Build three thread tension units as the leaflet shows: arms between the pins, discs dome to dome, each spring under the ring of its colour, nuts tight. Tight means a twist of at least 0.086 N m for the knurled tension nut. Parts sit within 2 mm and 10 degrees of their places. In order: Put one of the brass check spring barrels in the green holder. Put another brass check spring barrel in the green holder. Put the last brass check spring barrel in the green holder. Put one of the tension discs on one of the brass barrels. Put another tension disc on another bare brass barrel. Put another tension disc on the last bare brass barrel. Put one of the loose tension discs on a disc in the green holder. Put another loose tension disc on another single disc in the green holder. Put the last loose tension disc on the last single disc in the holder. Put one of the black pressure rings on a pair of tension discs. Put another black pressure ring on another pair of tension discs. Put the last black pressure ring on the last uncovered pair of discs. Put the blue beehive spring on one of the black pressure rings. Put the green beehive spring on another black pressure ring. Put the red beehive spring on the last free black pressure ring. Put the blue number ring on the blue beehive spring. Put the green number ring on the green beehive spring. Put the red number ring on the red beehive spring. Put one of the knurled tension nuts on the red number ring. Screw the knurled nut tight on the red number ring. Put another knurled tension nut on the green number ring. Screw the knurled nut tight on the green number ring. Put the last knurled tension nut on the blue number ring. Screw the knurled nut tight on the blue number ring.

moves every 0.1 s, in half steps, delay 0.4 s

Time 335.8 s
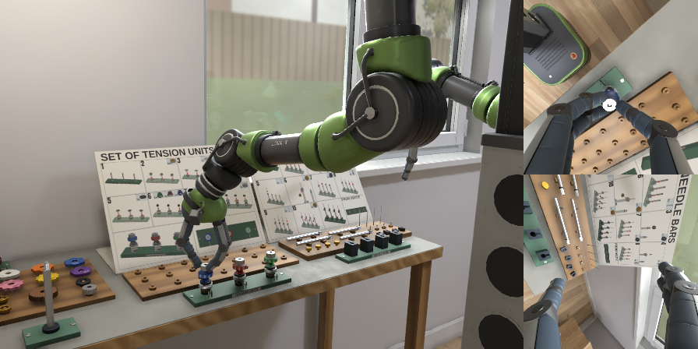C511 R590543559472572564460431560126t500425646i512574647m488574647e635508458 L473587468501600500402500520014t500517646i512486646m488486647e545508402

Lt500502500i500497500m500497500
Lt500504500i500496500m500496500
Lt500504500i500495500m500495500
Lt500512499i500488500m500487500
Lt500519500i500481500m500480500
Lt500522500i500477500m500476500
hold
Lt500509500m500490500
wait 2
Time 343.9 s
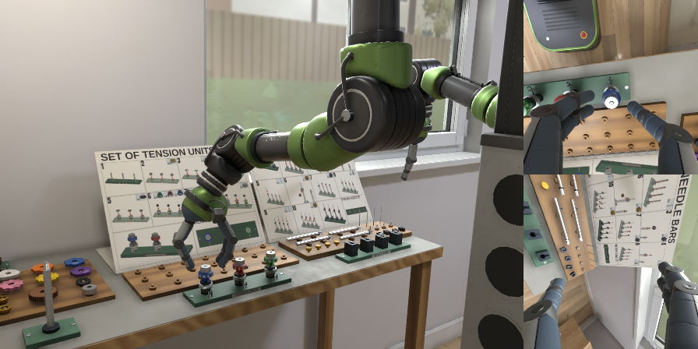C511 R590543559472572564460431560126t500425646i512574647m488574647e635508458 L474587468500600501421501439045t500532645i512469646m488469647e538509409

L501498496
L503498497498478499500
hold
hold
hold
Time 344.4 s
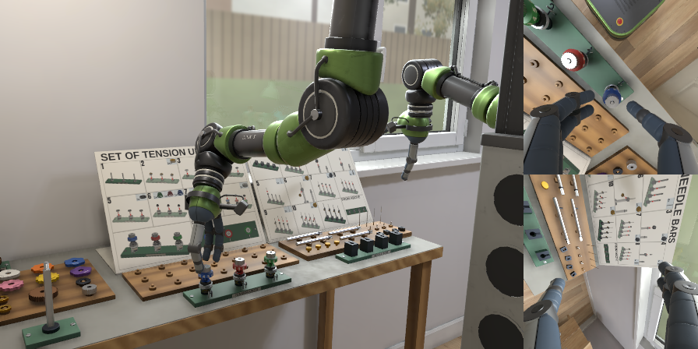C511 R590543559472572564460431560126t500425646i512574647m488574647e635508458 L474586468500600501480500402045t500531645i512469646m488469647e530509420

Lt500495500i500505500m500505500
hold
Lm500506500
Lt500495500i500505500m500506500
Lt500495500i500505500m500506500
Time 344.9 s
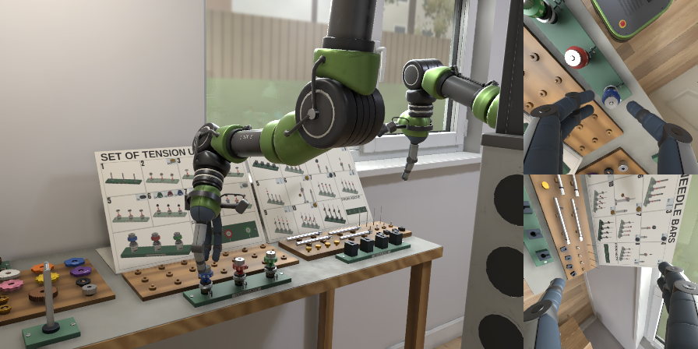C511 R590543559472572564460431560126t500425646i512574647m488574647e635508458 L474586468500600500483500401043t500530645i512470646m488470647e530509420

Lm500506500
Lt500495500i500505500m500506500
Lt500495500i500505500m500506500
Lm500506500
Lt500495500i500505500m500506500
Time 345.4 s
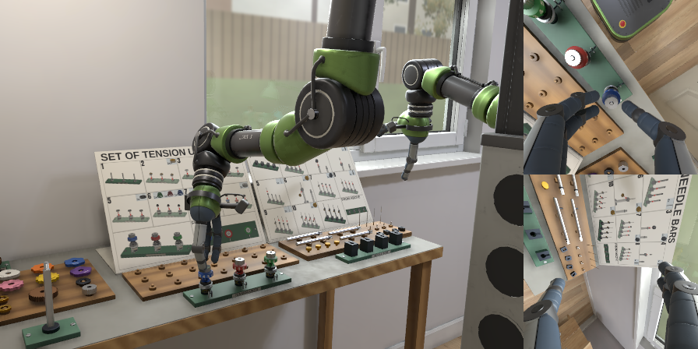C511 R590543559472572564460431560126t500425646i512574647m488574647e635508458 L474586468500600500483500401027t500523645i512478646m488479647e530509420

Lt500495500i500505500m500506500
Lm500506500
Lt500495500i500505500m500506500
Lt500495500i500505500m500506500
Lt500495500i500505500m500506499
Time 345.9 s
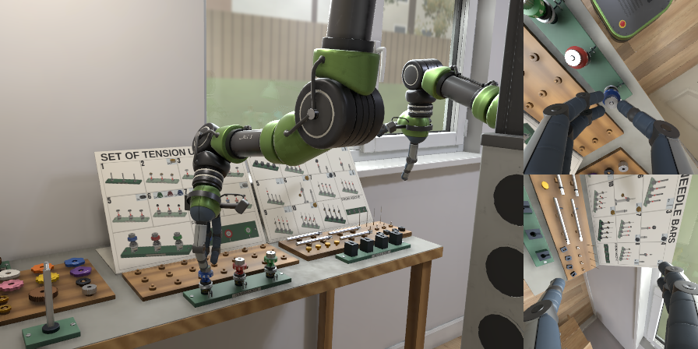C511 R590543559472572564460431560126t500425646i512574647m488574647e635508458 L474586468500600500483500401013t500516645i512484646m488487647e530509420

Lt500495500i500505500m500501499
Lt500495500i500505500
Lt500499500i500505500
L500502500500504500500t500496498i500502499m500505498
L500502500500508500500t500488494i500508496m500512496
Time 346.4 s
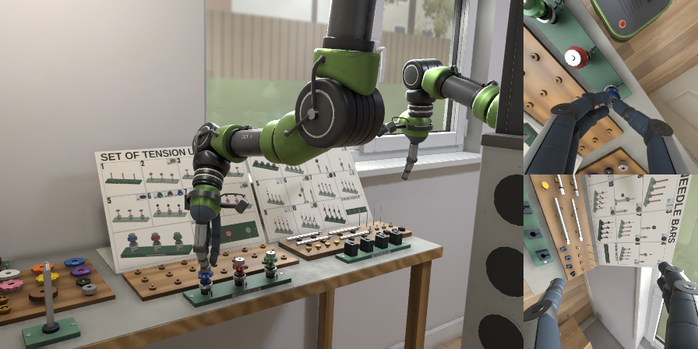C511 R590543559472572564460431560126t500425646i512574647m488574647e635508458 L474586468500600500483500401003t500511646i512490647m488491648e530509420

L500502500500532500500t500480490i500513493m500517493
L500502500502570499500t500478488i500515492m500519491
L500502500502604499500
L500502500500626500500
L500502500500636500500
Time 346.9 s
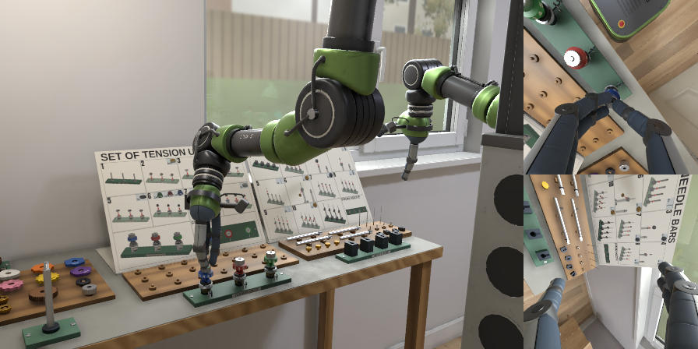C511 R590543559472572564460431560126t500425646i512574647m488574647e635508458 L474586468500600499478499402001t500511646i512493647m488491647e530509420

L500502500501640502500
L500502500501640502500
L500502500501640502500
L501502502501634502500
L502502501502624501500
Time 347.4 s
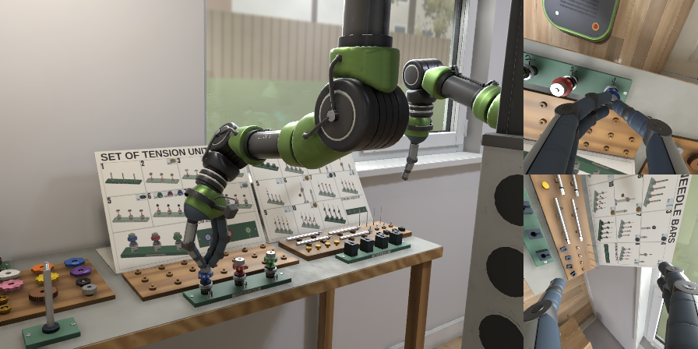C511 R590543559472572564460431560126t500425646i512574647m488574647e635508458 L474586468501600500415501448001t500511646i512493646m488491647e538509410

L502502501502612501500
L501502502502580501500
hold
L501502502502520501500
hold
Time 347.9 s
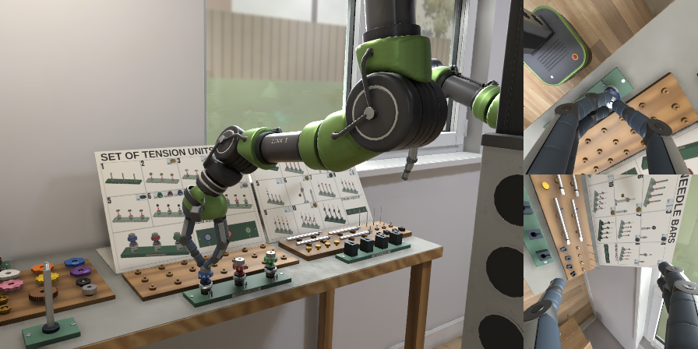C511 R590543559472572564460431560126t500425646i512574647m488574647e635508458 L474586468501600499408501540001t500510646i512493646m488491647e547508401

hold
hold
hold
L500500500500500500500
hold
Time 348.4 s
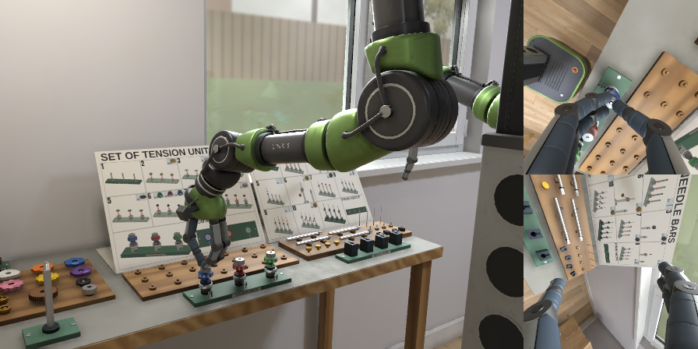C511 R590543559472572564460431560126t500425646i512574647m488574647e635508458 L474586468500600500415500552001t500510646i512493646m488491647e549507401

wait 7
L502500501501492502500t500484492i500510495m500513494
L502502501500464500500t500495497i500501498m500503497
L502502501500434500500t500503500i500494500m500496499
L502502501500404500500t500504500i500493500m500495499
L502500501501382502500t500505500i500493501m500495500
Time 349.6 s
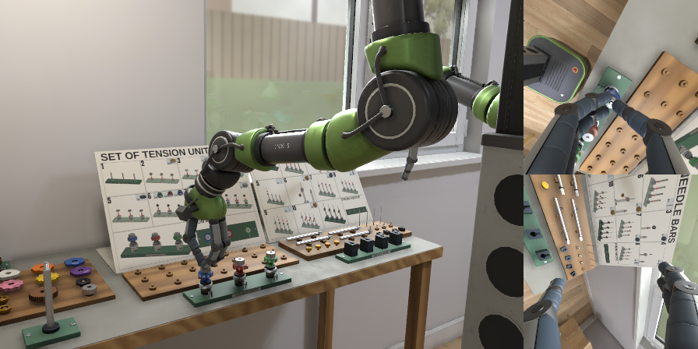C511 R590543559472572564460431560126t500425646i512574647m488574647e635508458 L474586468500600499415501552001t500510646i512493646m488491647e549507401

L500500500501368502500t500505501i500496501
L498500499499360502500i500499501m500499501
L496500499499358502500t500504501
L498500499498358501500i500501500
L499498498498360501500
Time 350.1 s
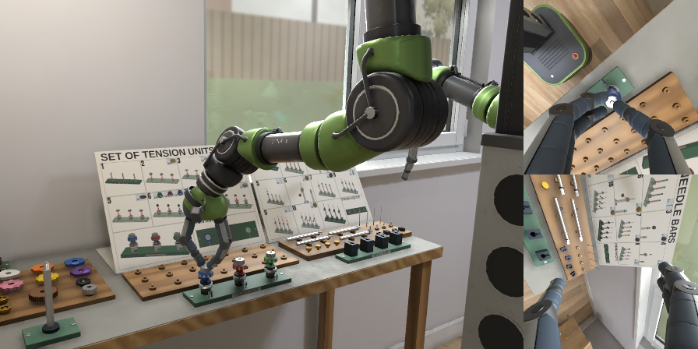C511 R590543559472572564460431560126t500425646i512574647m488574647e635508458 L474586468501600500400501502009t500513645i512487646m488487646e543508404

L499498498498360499500
L499496498496380499500t500499500
L499496498498420499500t500498500
Lt500497500
hold
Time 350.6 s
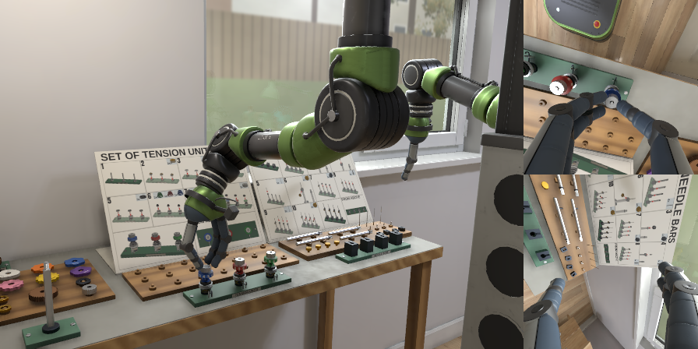C511 R590543559472572564460431560126t500425646i512574647m488574647e635508458 L474586468500600501442501418014t500517646i512486647m488486647e533510416

hold
L502500499
hold
Lt500496500i500504500m500504500
Lt500495500i500506500m500506500
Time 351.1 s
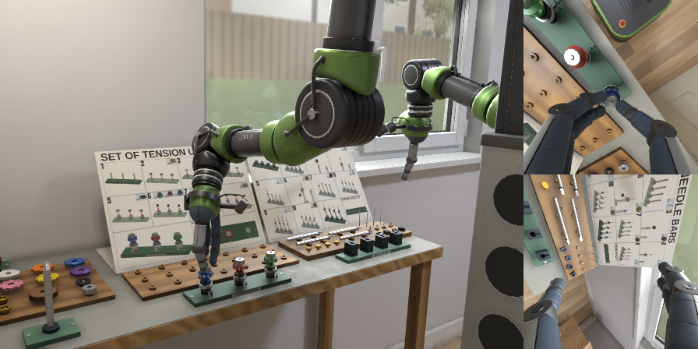C511 R590543559472572564460431560126t500425646i512574647m488574647e635508458 L474586468500600500483500401011t500515646i512486647m488486647e530509420

L502500499500502500500t500494500m500506500
L502500499500506500500t500494499i500506499m500506499
L502500499500514500500t500493499i500505499m500505499
L502502499500546500500t500494497i500504498m500505498
L502502499500584500500t500487493i500510495m500511495
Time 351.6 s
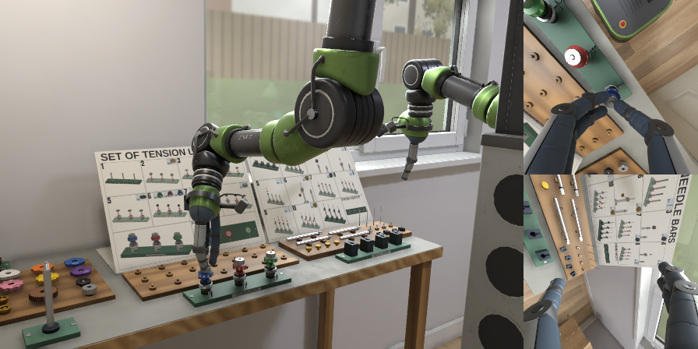C511 R590543559472572564460431560126t500425646i512574647m488574647e635508458 L474586468500600500483500401003t500511646i512491647m488491647e530509420

L502502499500616500500t500480489i500516492m500517492
L502502499500632500500t500478488i500517492m500517491
L501502498501638502500i500516492
L502502499501640502500
L502502499501640502500
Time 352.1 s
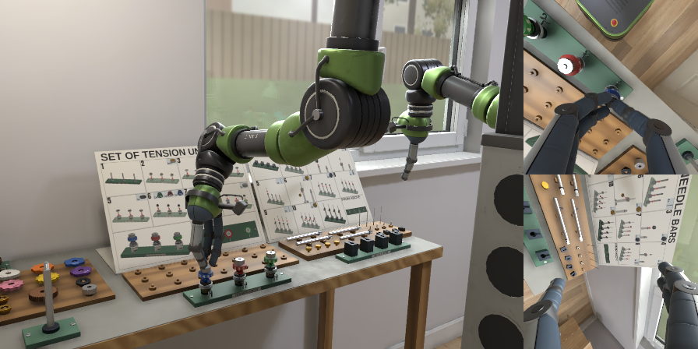C511 R590543559472572564460431560126t500425646i512574647m488574647e635508458 L474586468501600500449500414001t500511646i512493647m488492647e533510416

L502502499501638502500
L502502499502630501500
L502502499502620501500
L500502500502600501500
L500500500502566501500
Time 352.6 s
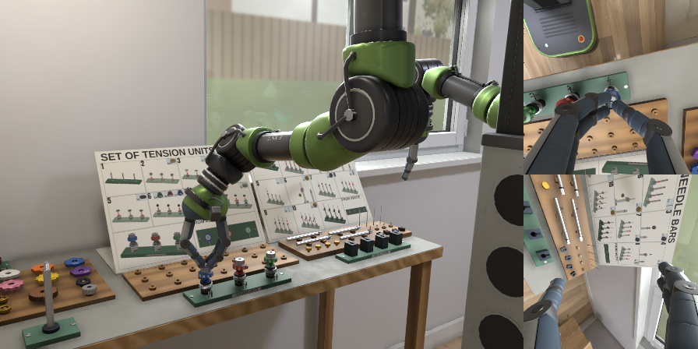C511 R590543559472572564460431560126t500425646i512574647m488574647e635508458 L474586468501600499400501491001t500511646i512492647m488492647e542508404

hold
L501500502502514501500
hold
hold
hold
